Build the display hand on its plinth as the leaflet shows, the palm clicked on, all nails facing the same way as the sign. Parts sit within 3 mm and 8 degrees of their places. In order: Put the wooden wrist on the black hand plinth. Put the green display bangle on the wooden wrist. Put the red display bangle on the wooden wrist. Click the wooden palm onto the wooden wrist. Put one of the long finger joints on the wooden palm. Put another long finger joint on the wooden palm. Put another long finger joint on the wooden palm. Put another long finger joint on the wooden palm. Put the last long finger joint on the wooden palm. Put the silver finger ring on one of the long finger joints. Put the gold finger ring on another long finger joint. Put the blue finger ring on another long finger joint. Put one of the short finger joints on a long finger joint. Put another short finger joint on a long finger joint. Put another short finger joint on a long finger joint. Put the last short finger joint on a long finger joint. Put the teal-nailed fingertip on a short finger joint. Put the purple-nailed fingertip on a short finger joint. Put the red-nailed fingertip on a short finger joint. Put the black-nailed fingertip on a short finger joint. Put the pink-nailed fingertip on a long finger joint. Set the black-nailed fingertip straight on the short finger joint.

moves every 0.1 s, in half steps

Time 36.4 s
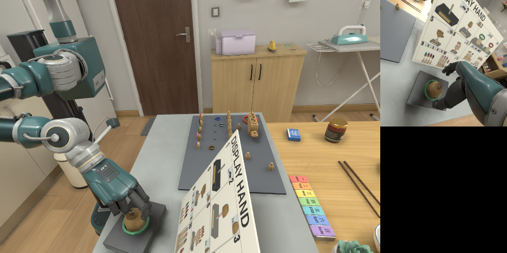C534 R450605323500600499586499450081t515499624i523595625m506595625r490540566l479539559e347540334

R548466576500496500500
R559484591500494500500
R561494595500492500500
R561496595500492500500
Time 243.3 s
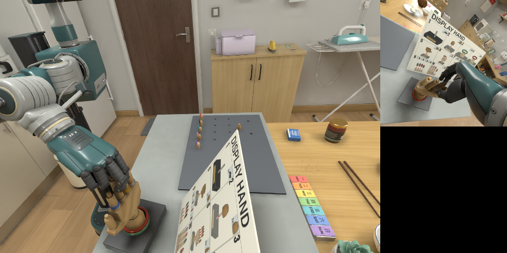C534 R448580318504600499591496458022t515528624i524566626m506565625r490540561l478540556e343547336

Rr500500502l500500502
Rr500500502l500500502
Rr500500502
R500496503t500498500i500502500m500502500r500500502
R500478503r500500502
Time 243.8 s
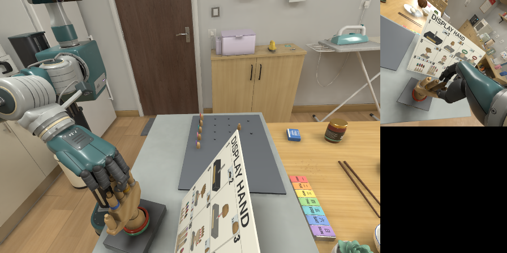C534 R448580318504600499591496458024t515527624i524567626m506566625r490540565l478539560e343547336

R502454504t500499500
R512436516
R526432534
R547456556
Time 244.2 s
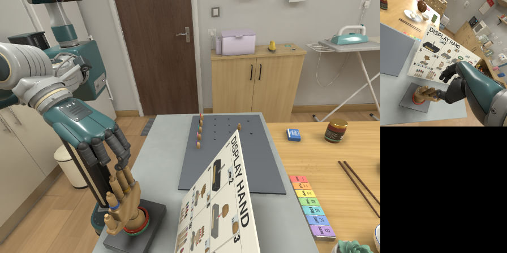C534 R451568321504600499591496458026t515526624i524568626m506567625r490540566l478539560e348545334

R562490575
R570514584500502503500
R570524584
R568532583
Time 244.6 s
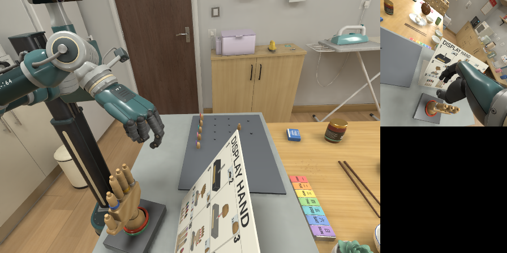C534 R467570340503600499590497457026t515526624i524568626m506567625r490540566l478539560e364545329

R567534582
R567534582500500500500
R565534580
R565534580
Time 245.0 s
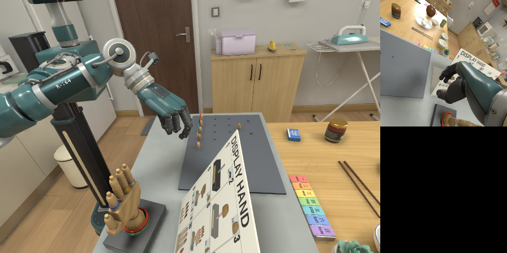C534 R482578357503600499590497457026t515526624i524568626m506567625r490540566l478539560e385548328

R565534580500502500500
R564534582
R564534582e597520529
R564534582500500500500
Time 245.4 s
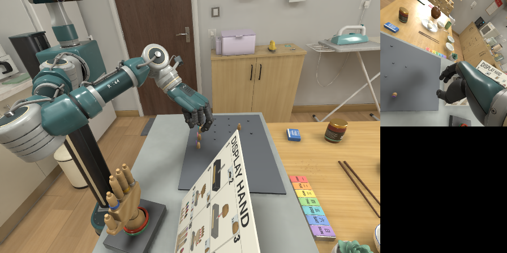C534 R496586374502600499590498456026t515526624i524568626m506567625r490540566l478539560e408554332

R564532582500500500500
R562534581
R564534579500500500500
R564534579500502500500
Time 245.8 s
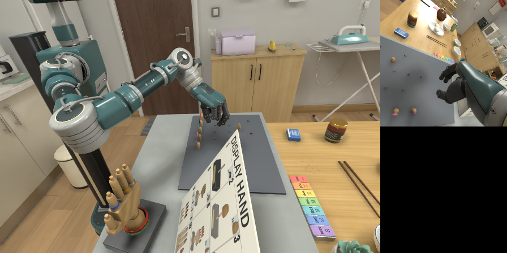C534 R511594391501600500590499456026t515526624i524568626m506567625r490540566l478539560e428559343

R564534582500502500500e577518564
R564534582e570514569
R564532579500500500500e565516572
R562532581e561516577
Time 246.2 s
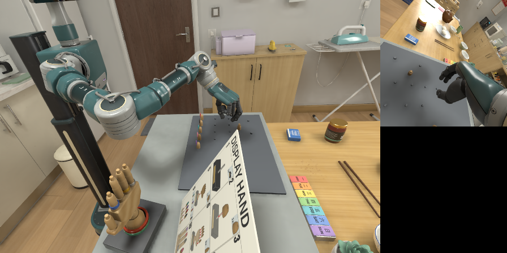C534 R526602408500600500589500455026t515526624i524568626m506567625r490540566l478539560e444563358

R562534581e557516581
R561534577
R554540568
R534546546
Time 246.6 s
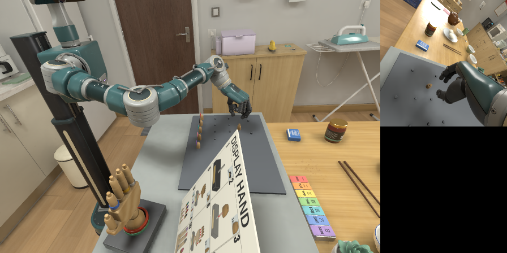C534 R539610424499600500589500455026t515526624i524568626m506567625r490540566l478539560e455566376

R517546523
R505528507
hold
hold
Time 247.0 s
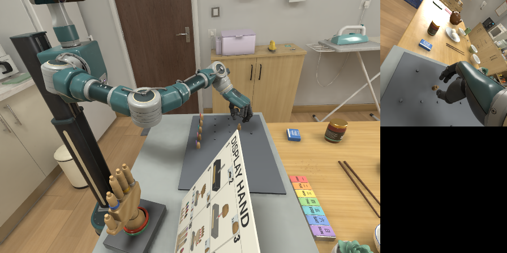C534 R540615425500600500589500455026t515526624i524568626m506567625r490540566l478539560e456569379

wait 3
R497498500
R496498499
hold
hold
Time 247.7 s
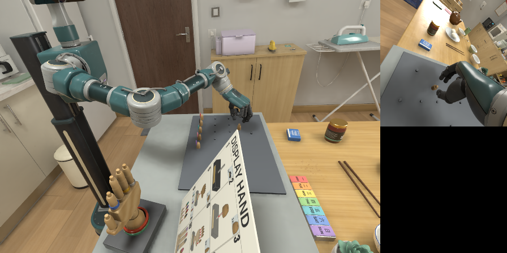C534 R540615425500600500589500455026t515526624i524568626m506567625r490540566l478539560e456569379

hold
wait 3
R497522503
R497544503
R497552500
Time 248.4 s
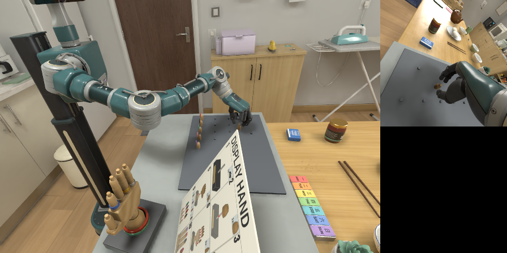C534 R540621425500600500589500455026t515526624i524568626m506567625r490540566l478539560e455572379

R497542500
R496522502
R497506503
R499498502
hold
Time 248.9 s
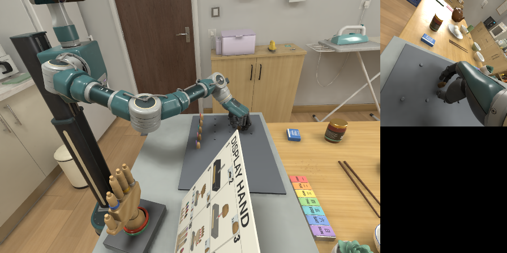C534 R540626425500600500589500455026t515526624i524568626m506567625r490540566l478539560e455575380

Rt500503500i500496500m500498500
Rt500505500i500494500m500496500
Rt500505500i500494500m500496500
Rt500504500i500494500m500495500
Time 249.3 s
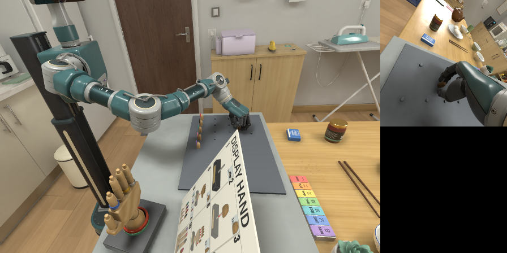C534 R540626425500600500589500455016t515531624i524562626m506563625r490540566l478539560e455575380

Rt500504500i500494500m500495500
Rt500504500m500495500
Rt500504500m500495500
Rt500502499i499498499m500500499
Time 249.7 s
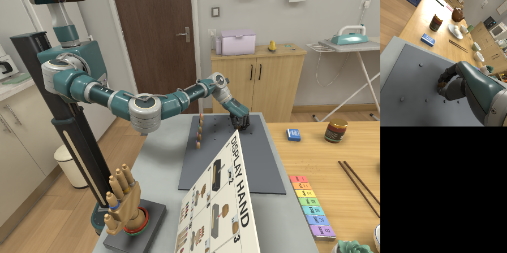C534 R540626425500600500589500455009t515533625i524558626m506559626r490540566l478539560e455575380

Rt501507497i499496498m500499498r500500498l501500498
Rt501510497i499495498m500497498r500500497
Rl501500497
Rt500505499i499496499m500498500r500500497
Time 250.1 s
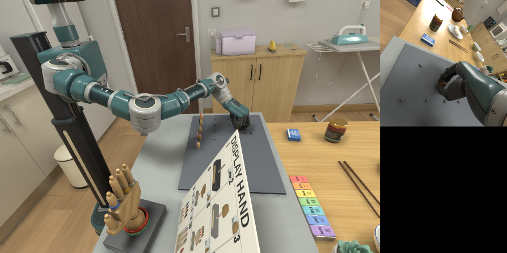C534 R540626425500600500589500455008t515535624i524557625m507559625r490540563l479539557e455575380

Rr500500497l501500497
Rr500500497
Rr500500497l500500498
R497496503
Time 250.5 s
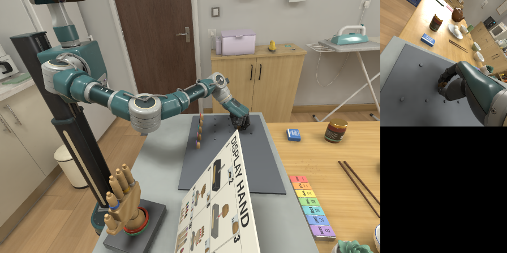C534 R540626425500600500589500455008t515535624i524557625m507559625r490540560l479539554e455575380

R497482503t501505499m499497499r500501498l500501498e504486501
R497462500
R489438491
R480424480
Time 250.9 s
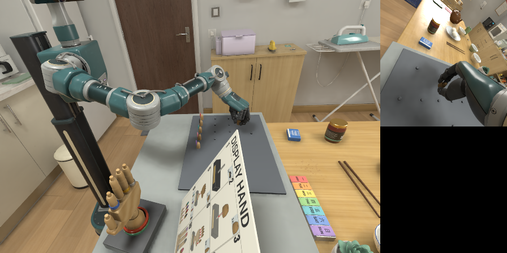C534 R538616423501600500589500455008t515534624i524557625m506559625r490540558l479540553e455571378

R466420463t501506498i499497499r499501499l500501499
R452428448t501507498
R443440435497500500500i499496499r500501499e462472428
R438452428t501508497m500497498r500501499l500501499e454474425
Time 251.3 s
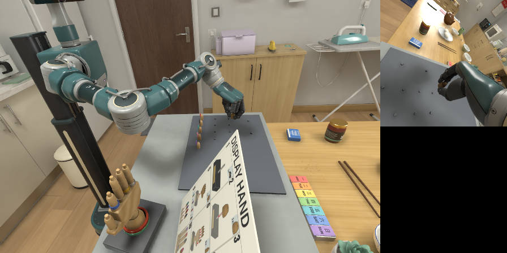C534 R528602411501600499589498455008t515535624i524557626m506559625r490541557l478541552e449565365

R435462425i499495498
R432468425t501509497i499494498m500495498r500501499
R434472424497500500500r500501499
R432470423m500496499
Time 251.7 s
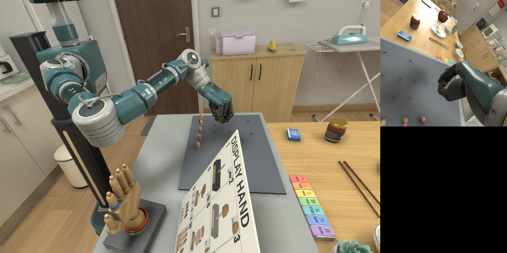C534 R514595394502600498589497455007t515535624i524556625m506558625r490543556l478542551e436561349

R432472423
R432472423500500500500
R434472424
R434470424
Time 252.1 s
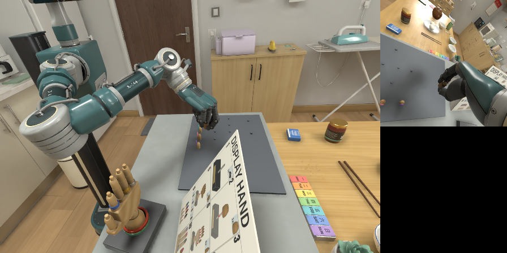C534 R500589377502600498589497455007t515535624i524556625m506558625r490543556l478542551e417557337

R435470422497500500500
R433470421
R432470423498502499500
R432470423
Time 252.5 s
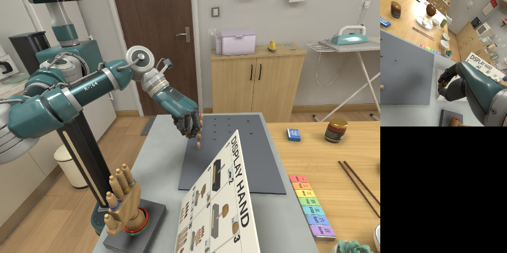C534 R485583360503600496589495455007t515535624i524556625m506558625r490543556l478542551e396551329

R434470424
R434472424
R434472424497500500500
R432470423e401488507
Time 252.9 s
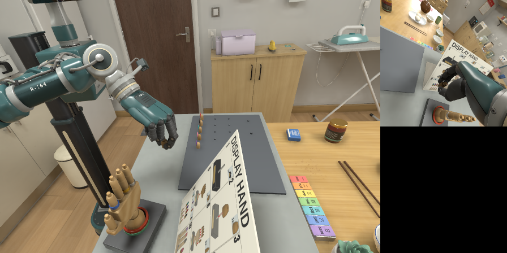C534 R471577343503600495589495455007t515535624i524556625m506558625r490543556l478542551e373545328

R432470423498500499500e406496514
R432472423e411494518
R432474423e419494520
R434476424498500499500
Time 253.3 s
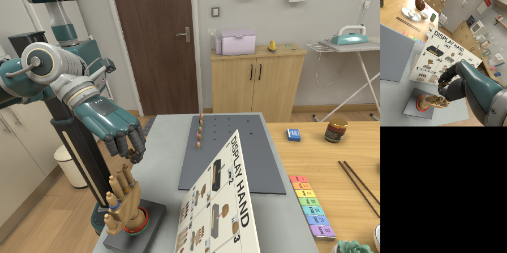C534 R457571326504600495589494455007t515535624i524556625m506558625r490543556l478542551e355544332

R435494425
R441512433
R463530457
R484542481
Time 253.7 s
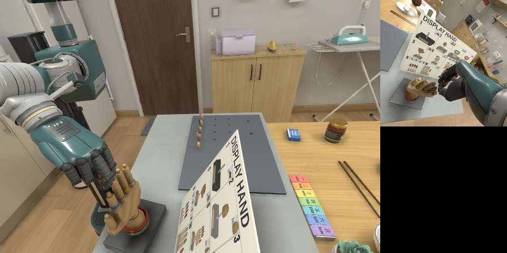C534 R446575313504600494589493455007t515535624i524556625m506558625r490543556l478542551e342543336

R497530497
R500510503
hold
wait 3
R503500503
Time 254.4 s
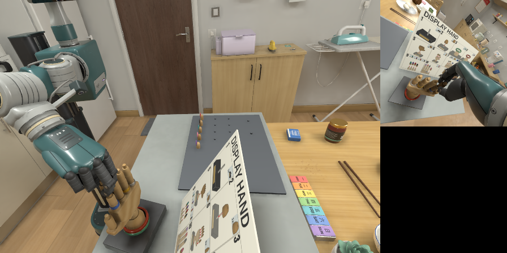C534 R446577313504600494589494455007t515535624i524556625m506558625r490543556l478542551e341543337

hold
hold
hold
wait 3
R500500503501500498500
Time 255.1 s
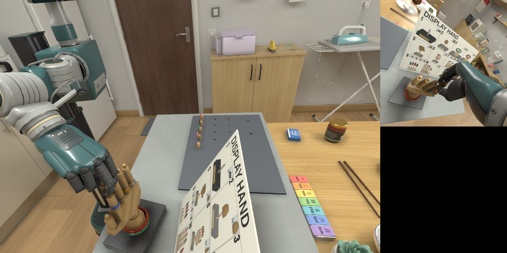C534 R446577313504600494589493455007t515535624i524556625m506558625r490543556l478542551e341543337

R499504504505500497500
R499506504507500495500
R500506503
R500504500
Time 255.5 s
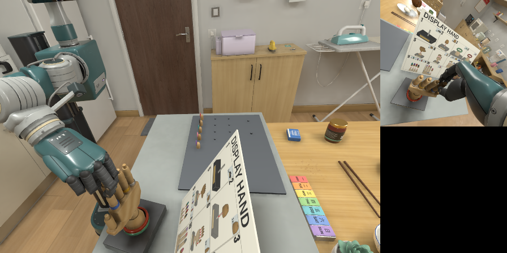C534 R446579314507600498589493454007t515535624i524556625m506558625r490543556l478542551e340544337

R501506498
R503506500
R500506503
R499504504
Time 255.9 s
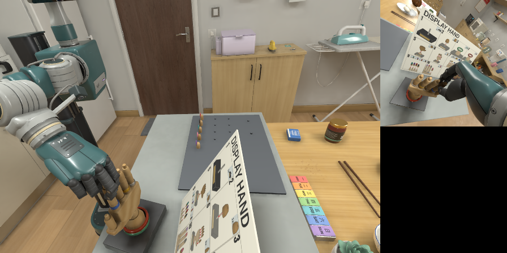C534 R447580313507600498589493454007t515535624i524556625m506558625r490543556l478542551e340544337

hold
R500500503
hold
Rt502508498i498493498
R500502503
R500506503e504508498
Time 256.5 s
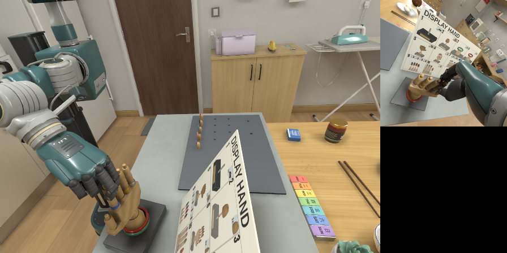C534 R447581313507600498589493454007t515535624i523556626m506558625r490543556l478542551e340544337

R500508503
R500506503
hold
R500500503
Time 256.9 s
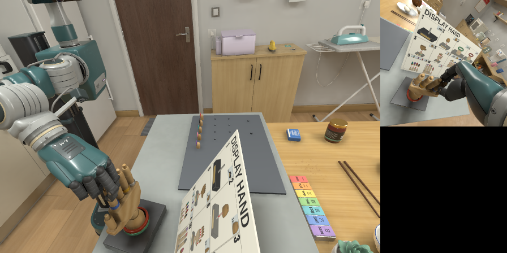C534 R447581313507600498589493454007t515535624i523556626m506558625r490543556l478542551e340545337

hold
hold
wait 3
Rt501507498i499496498m500498499
Rt500502500i500499500m500499500
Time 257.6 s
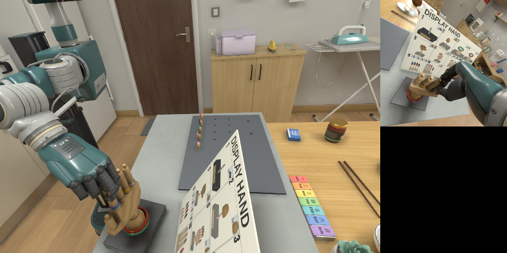C534 R447581313507600498589493454007t515535624i523556626m506558625r490543556l478542551e340545337

Rt500499500i500501500m500501500
Rt500499500i500501500m500501500
Rt500498500i500502500m500502500
Rt500498500i500502500m500503500
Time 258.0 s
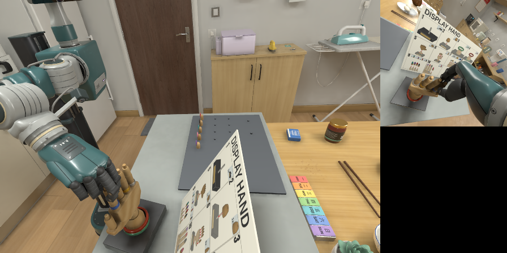C534 R447582313507600498589493454011t514532624i524558626m506560625r490543556l478542551e340545337

Rt500494500i500507500m500506500r500499501l500499501
Rt500495500i500508500r500497503l500500503
Rt501497500r500498506l500499504
R500498500r500500505l501497504
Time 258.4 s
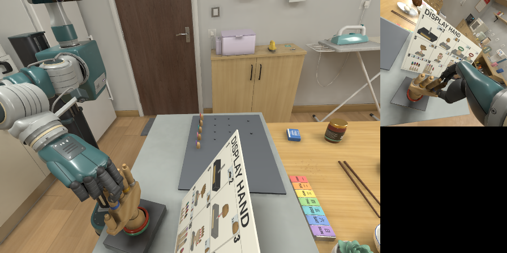C534 R447582313507600498589493454023t515528624i524566626m506565625r490540560l478541555e340545337

Rr500500503l501498504
R500498503m501501500r500500502
Rr500500502
Ri500499499r500500502l500500502
Rr500500502
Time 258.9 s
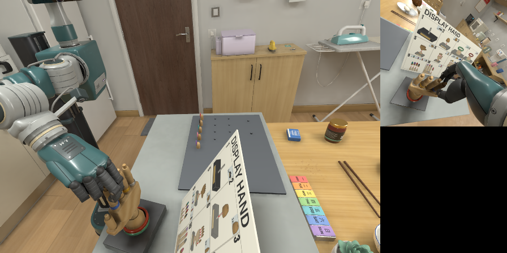C534 R447581313507600498589493454023t515528624i524566626m507566625r490541564l479539558e340545337

R500496503t500499500i500501500m500501500r500500502
R500478503
R500458506
R507438517
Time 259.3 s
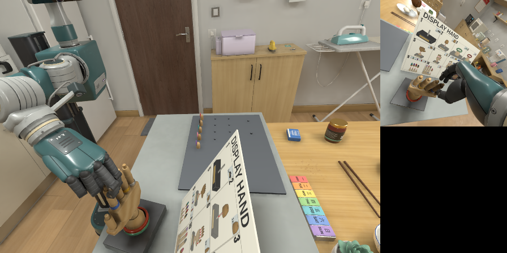C534 R447577314507600498589493454025t515527624i524567626m507567625r490540566l478539559e341545337

R515432534500498500500
R527456563502494501500
R539490587500490503500
R545514595499490502500
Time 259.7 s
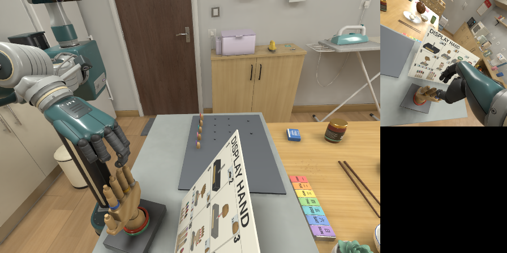C534 R452568326506600498591494458025t515527624i524567626m507567625r490540566l478539559e347543334

R542526595500490500500
R541534594502488501500e547510482
R539536592500488503500e555514482
R542536592500490503500
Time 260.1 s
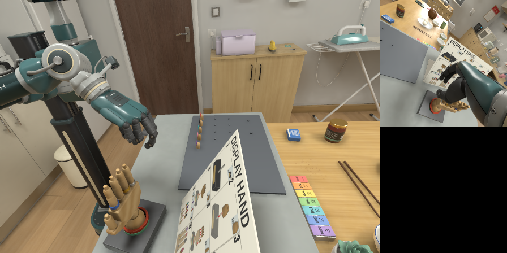C534 R461575345505600498594495466025t515527624i524567626m507567625r490540566l478539559e358544331

R541538594500490503500
R539536592500488500500
R539536592500488500500
R539536592502490501500
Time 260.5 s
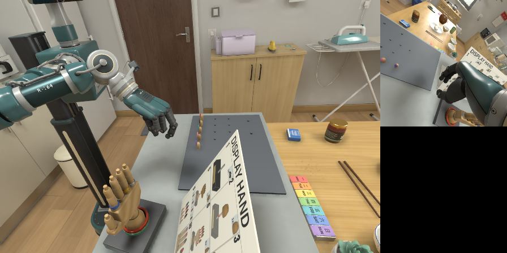C534 R469582362504600499596496472025t515527624i524567626m507567625r490540566l478539559e375546328

R539536592502490501500
R538538594499488502500
R538538594499488502500
R538538594500490503500
